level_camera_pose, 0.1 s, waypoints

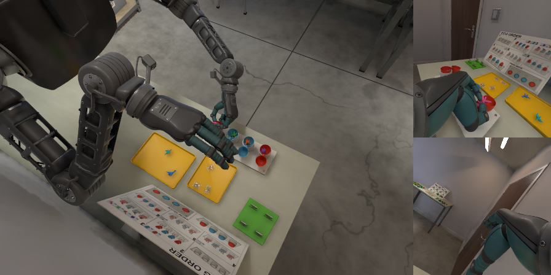R -31 474 220, 43 87 -26, 74 -50 -46, 96, tips 15 -12 123, 21 106 124, 4 106 125, -13 107 122. L -32 918 519, -60 71 -37, -53 0 85, 0, tips 18 -35 106, 19 -55 108, 7 -43 71, -10 -40 63. Base. Camera 995, -6 89 45, 100 7 0
R492619305543587474574450454096t500500500i500500500m500500500r500500500 L492730380440571463447500585000t500500500i500500500m500500500r500500500 B500500500

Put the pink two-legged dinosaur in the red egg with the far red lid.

R492618305542587475574451454096 L492733380441571463447500585001t500499499i500502500m500500499r500499499
